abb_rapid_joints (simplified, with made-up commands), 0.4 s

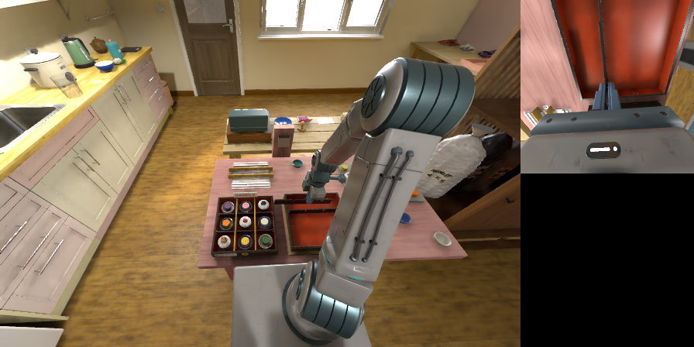R joints 25 23 12 131 -6 26 -97, 418 -80 924, 0 4 -100, -100 1 0, 3. Torso joints 561. Base. Camera 2 146 1570, 66 -4 -75, -5 -100 0
MoveAbsJ [24.7,23.4,12.3,131.4,-6.0,26.2,-97.1], v10, fine, tool0;
g_MoveTo 3.4;
Set_torso [560.6];
Set_base [0.0,0.0,0.0];

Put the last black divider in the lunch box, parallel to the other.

MoveAbsJ [37.5,22.7,11.8,141.3,-7.0,17.7,-109.0], v300, fine, tool0;
g_MoveTo 0.4;
Set_base [-0.1,0.0,0.0];
